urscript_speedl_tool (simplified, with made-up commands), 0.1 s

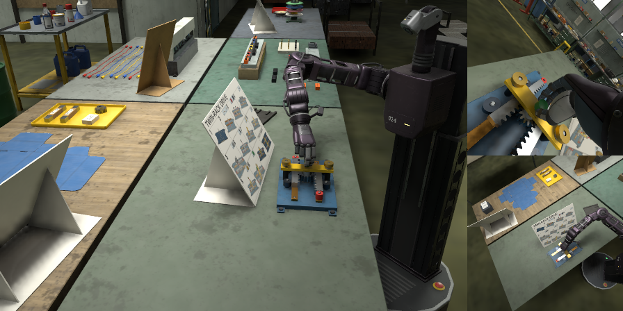R 220 652 1202, 1 100 -6, 13 -6 -99, 12, tips 13 27 104, 20 52 105, 4 51 105, -9 35 47, -18 35 42. Base. Camera 739, -1 46 89, 100 2 0

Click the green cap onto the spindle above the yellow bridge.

speedl(in_tool([0.000, -0.001, 0.029, -0.02, -0.03, 0.00]), a=5)
rq_move(255)
set_thumb([-0.009, 0.000, 0.010])
set_index([-0.004, -0.010, 0.000])
set_middle([0.000, 0.000, 0.000])
set_ring([0.000, 0.000, 0.000])
set_little([0.000, 0.000, 0.000])
set_base([0.000, 0.000, 0.00])
